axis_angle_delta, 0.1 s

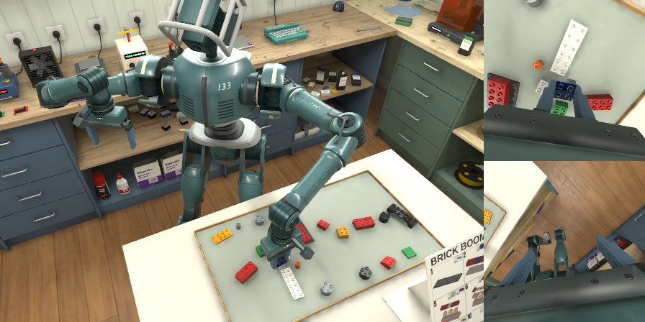R 345 -234 286, 0 0 -100, 0 -100 0, 110. L 521 297 57, 1 0 -100, 66 -75 1, 31. Base. Camera 1065 306 958, -71 -15 -68, -18 98 -2

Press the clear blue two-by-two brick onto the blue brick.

right position: 0.0 0.0 0.0
left position: -5.9 1.0 0.6; rotation: -0.04 0.19 -0.98 2.5; gripper: 2.1
base: 0.0 0.0 0.0
